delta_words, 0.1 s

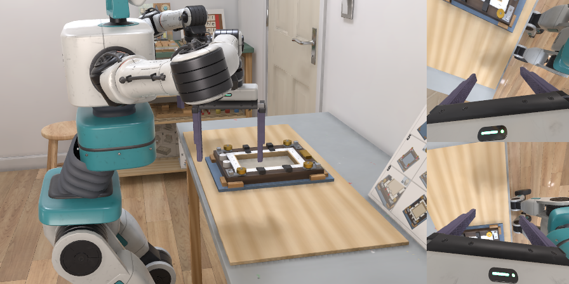R 27 427 1110, 1 100 1, -100 0 9, 128. L -57 413 1570, 0 100 0, -76 0 -65, 128. Base. Camera 1350, -1 33 94, 100 3 0

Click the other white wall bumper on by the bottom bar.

R right 1 up 10 near 39 tipnear 1 L right 0 tipaway 0 B500500500
